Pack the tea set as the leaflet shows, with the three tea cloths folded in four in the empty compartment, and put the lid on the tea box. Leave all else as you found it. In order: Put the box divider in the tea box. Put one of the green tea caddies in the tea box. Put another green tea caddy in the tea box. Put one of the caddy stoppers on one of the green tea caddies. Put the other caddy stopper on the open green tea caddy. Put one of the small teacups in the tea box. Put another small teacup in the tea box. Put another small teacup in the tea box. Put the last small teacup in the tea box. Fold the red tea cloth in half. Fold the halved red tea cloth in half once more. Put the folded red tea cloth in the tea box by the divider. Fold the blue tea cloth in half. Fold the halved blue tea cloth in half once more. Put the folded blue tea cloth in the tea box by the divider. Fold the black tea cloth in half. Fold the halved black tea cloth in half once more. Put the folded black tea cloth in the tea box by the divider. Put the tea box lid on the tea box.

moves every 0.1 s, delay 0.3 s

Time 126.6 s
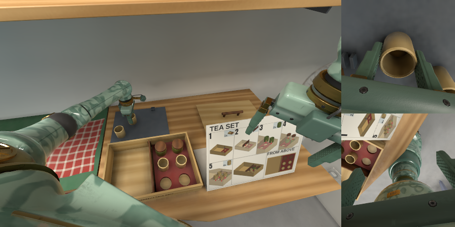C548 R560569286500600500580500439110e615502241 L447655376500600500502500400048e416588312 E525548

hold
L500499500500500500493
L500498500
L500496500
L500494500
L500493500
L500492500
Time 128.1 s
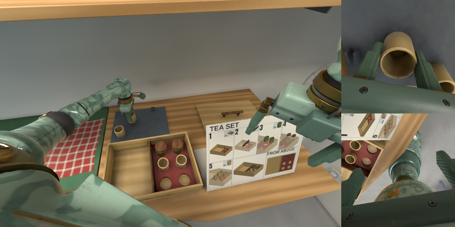C548 R560569286500600500580500439110e615502241 L447650376500600500502500400047e414586312 E525548

L504466496500503500500
L508466491500504500500
L512470485500505500500
L518480478500506500500
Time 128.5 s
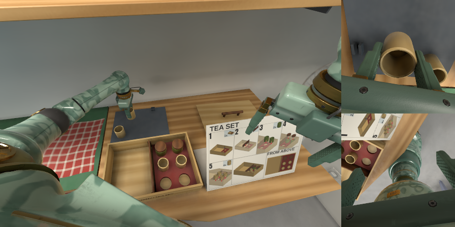C548 R560569286500600500580500439110e615502241 L448639375500600500500500400047e411582313 E525548

L524488473500506500500
L528495469499506500500
L529498467499506500500e502506497
L530500465499507500500
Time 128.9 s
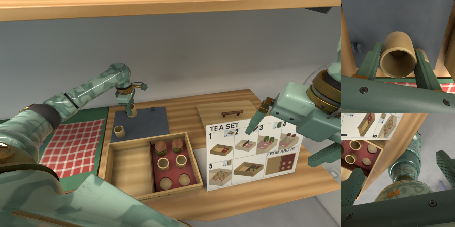C548 R560569286500600500580500439110e615502241 L455630367500600501492501400047e407579312 E525548

L531500465500507500500
L531500465500507500500
L531500466499506499500
L530500466499506499500
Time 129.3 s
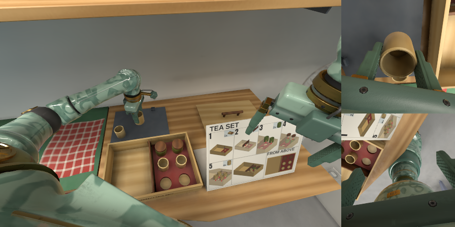C548 R560569286500600500580500439110e615502241 L467629352499600501483501401047e408582311 E525548

L530499466500507500500
L530499465500507500500e518510503
L530499465499507500500e520511503
L530500465499506500500
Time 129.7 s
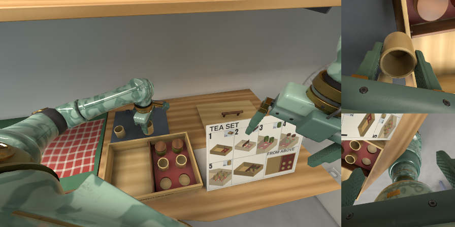C548 R560569286500600500580500439110e615502241 L480629338500600501474501404047e413584313 E525548

L530500466500506500500
L530499466500507499500
L530499466500507499500
L530499466500506500500e531509504
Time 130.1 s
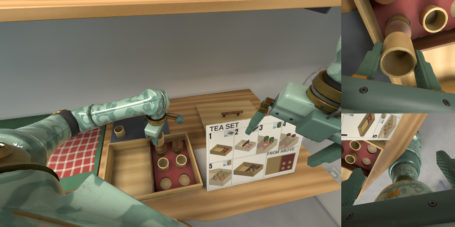C548 R560569286500600500580500439110e615502241 L493630323499600501465500406047e422588315 E525548

L530500466500506500500e534509502
L529501466499507500500e534508501
L527503469500507500500e532507498
L523509472500506500500e527511493
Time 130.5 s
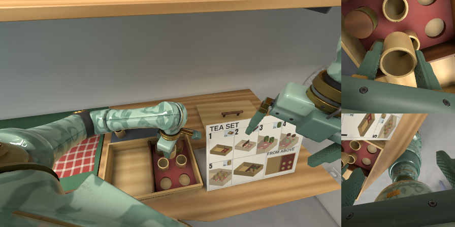C548 R560569286500600500580500439110e615502241 L505629309500600501456501410047e435591316 E525548

L519515477500505499500
L513521483499504499500
L508524489500504500500
L504524494
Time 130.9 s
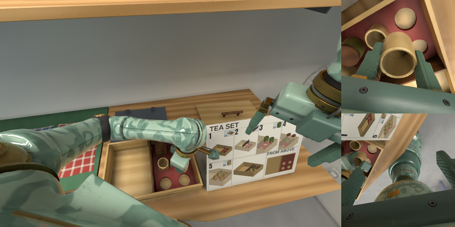C548 R560569286500600500580500439110e615502241 L515633297500600501448500415047e447596314 E525548

L502523497500501500500e497516481
L500520499
L500517499
L500512500
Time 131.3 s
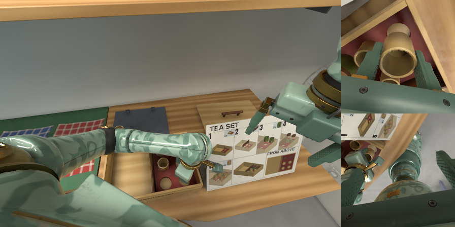C548 R560569286500600500580500439110e615502241 L518643294499600500445500417047e448603306 E525548

L500507500
L499503500
hold
hold
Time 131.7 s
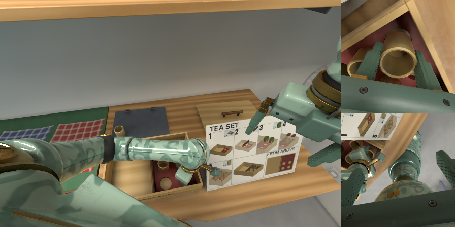C548 R560569286500600500580500439110e615502241 L518649294500600500445500417047e447605303 E525548

hold
L500502500
L501504500
L501505500
L500505500
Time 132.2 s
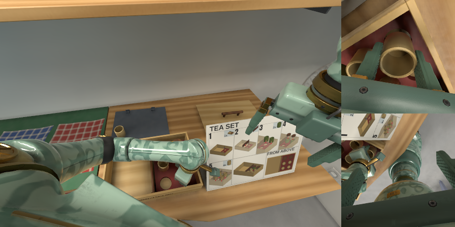C548 R560569286500600500580500439110e615502241 L518650294500600500445500417047e447606302 E525548

L499505499
L499504500
L500505500
L500505500
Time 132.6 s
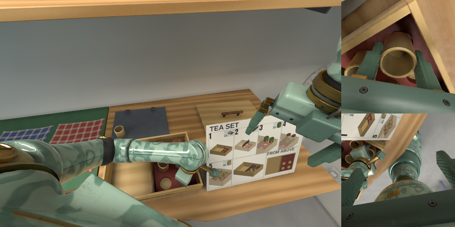C548 R560569286500600500580500439110e615502241 L518652294500600500445500417047e447606301 E525548

L500505499
L500504499
L500503499
L500502500
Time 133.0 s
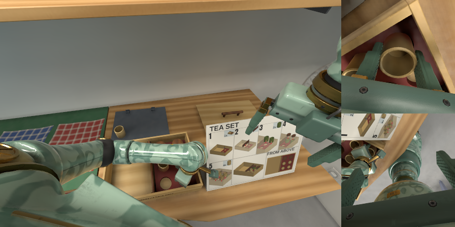C548 R560569286500600500580500439110e615502241 L518654295500600500445500417047e446607301 E525548

hold
L499500500
hold
hold
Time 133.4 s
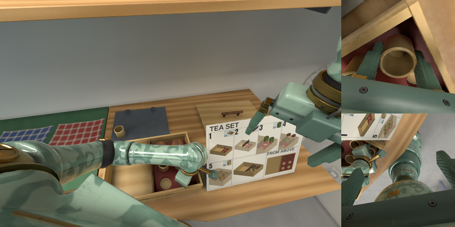C548 R560569286500600500580500439110e615502241 L518655294500600500445500417047e446607300 E525548

L500500500500500500510
hold
hold
hold
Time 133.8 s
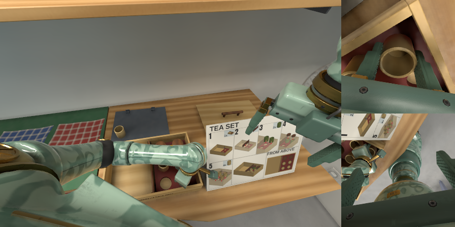C548 R560569286500600500580500439110e615502241 L518655295500600500445500417048e446607300 E525548

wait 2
L500496499
L500491499
L500484500
L500478501
L497473502500499500500e501492512
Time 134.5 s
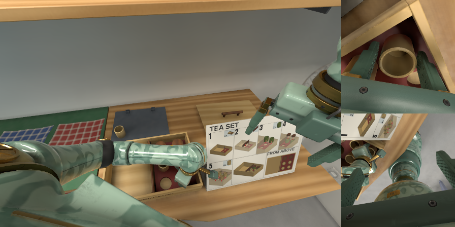C548 R560569286500600500580500439110e615502241 L518654294500600500445500417057e446607301 E525548

L494471504500498500500
L487474509500495500500
L479478515500493500503
L472485520499492500500
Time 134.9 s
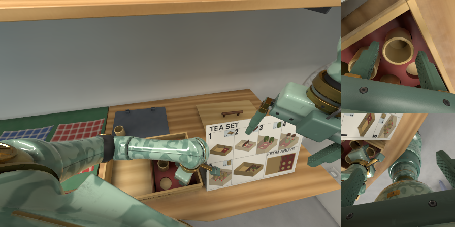C548 R560569286500600500580500439110e615502241 L517645295500600500446500416057e447603306 E525548

L467490523499492500500e465489506
L465495524500492500500e462491500
L464499525500493500500e461491496
L463501525500494501500e462490494
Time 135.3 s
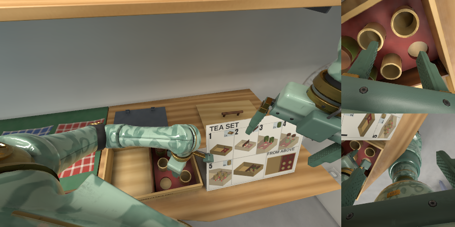C548 R560569286500600500580500439110e615502241 L508637302501600500454500411060e435597311 E525548

L463501525500493501500e464489494
L464500526500493500500e465487493
L464500526500493500500e467486492
L463501526500493501500
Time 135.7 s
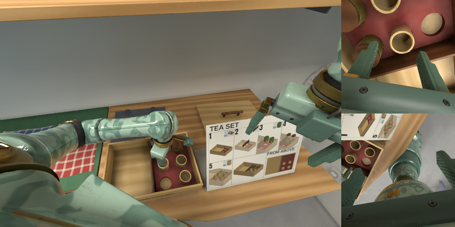C548 R560569286500600500580500439110e615502241 L493636312500600500463500407060e419593309 E525548

L463501525500493501503
L464500525501494500500
L464500525501494500500
L463500525500493500500
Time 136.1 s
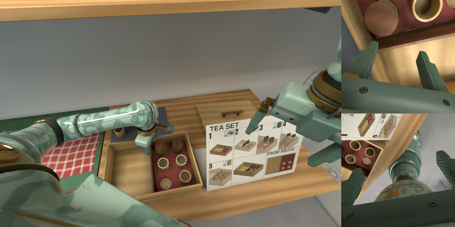C548 R560569286500600500580500439110e615502241 L477636323500600500473500404060e406586306 E525548

L463501525500493500500e480485491
L464500525500493500500
L464500525500493500500
L465501525500493501500
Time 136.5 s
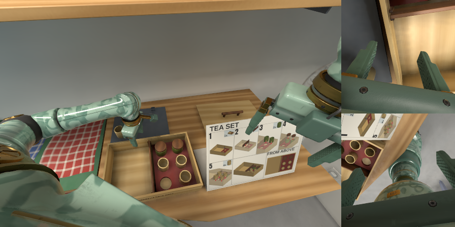C548 R560569286500600500580500439110e615502241 L462637334500600500483500401063e396579302 E525548

L466503523500494501500
L470506521501494500500
L475510517501494500500
L481512513500495500500
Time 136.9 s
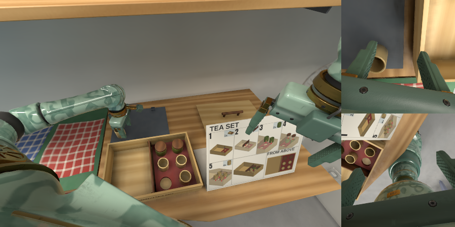C548 R560569286500600500580500439110e615502241 L447637345500600499493499400063e391573300 E525548

L486513509500497500500
L491511505500498500500
L495507503
L498502502501499501500
